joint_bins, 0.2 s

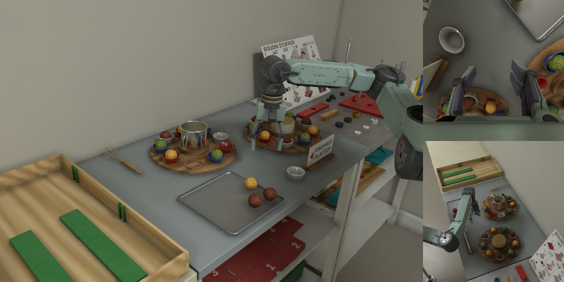R joints 56 99 -78 114 -78 97 -71, 664 17 904, 2 0 -100, 75 66 1, 70. Torso joints 613. Base. Camera 44 891 1445, 63 -63 -45, -70 -71 2

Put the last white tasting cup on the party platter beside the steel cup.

148 130 136 157 137 126 129 148 128 128 128 128
